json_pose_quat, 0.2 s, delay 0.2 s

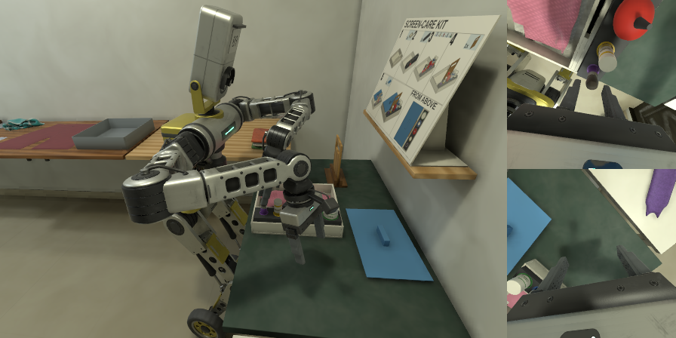R 454 -323 151, 24 -9 -97, -34 -94 0, 90. L 274 -135 130, -23 -12 -97, 45 -89 0, 40. Base. Camera 499 -783 619, -32 81 -49, 94 33 -6
{"right": {"position": [0.454, -0.323, 0.151], "rotation": [0.022, 0.976, -0.174, 0.127], "gripper": 0.090}, "left": {"position": [0.274, -0.135, 0.130], "rotation": [0.030, 0.964, 0.232, -0.127], "gripper": 0.040}, "base": [0.000, 0.000, 0.000]}

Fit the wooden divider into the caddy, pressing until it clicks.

{"left": {"position": [0.285, -0.116, 0.161], "rotation": [0.035, 0.953, 0.280, -0.115]}}
